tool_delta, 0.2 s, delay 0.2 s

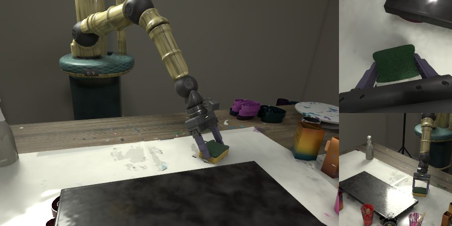R 160 381 637, 43 82 -39, -66 -1 -75, 79. Camera 402, 2 38 93, 100 -4 0

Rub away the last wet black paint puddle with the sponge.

R483467490500500500499
